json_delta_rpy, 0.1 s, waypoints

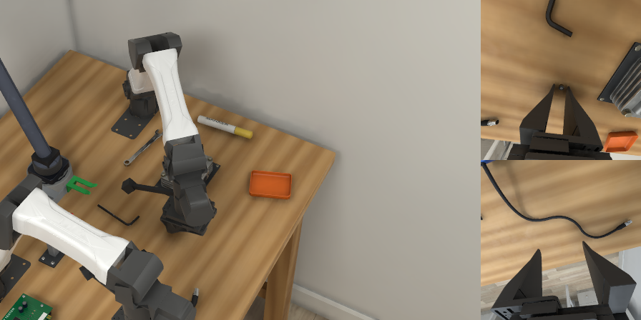R 397 -294 115, -2 5 -100, 9 100 5, 75. L 308 18 12, 2 1 -100, -6 100 1, 22. Camera 875 -861 1435, -28 59 -76, 89 45 3

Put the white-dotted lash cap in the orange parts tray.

{"right": {"position": {"x": 0.0, "y": 0.2, "z": 0.0}}, "left": {"position": {"x": 0.4, "y": -0.7, "z": 0.5}, "rotation": {"roll": 0.0, "pitch": -0.2, "yaw": -0.3}}}
